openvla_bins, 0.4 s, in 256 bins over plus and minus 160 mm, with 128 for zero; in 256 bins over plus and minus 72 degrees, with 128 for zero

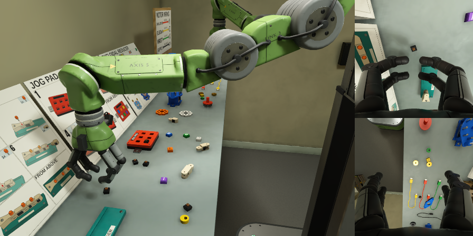R 206 -310 1323, 1 92 39, -100 -2 8, 126, tips 18 -74 147, 18 74 147, -18 74 147, -18 -74 147. L -190 146 631, 1 92 39, 97 9 -23, 18, tips 18 17 130, 18 -17 130, -18 -17 130, -18 17 130. Base. Camera 445, -1 -92 -40

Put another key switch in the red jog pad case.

128 128 128 128 128 128 255 128 128 128 128 128 128 128 128 128 128 128 128 133 157 145 128 98 116 37 128 128 128 128 128 128 128 128 128 128 128 128 128 128 128
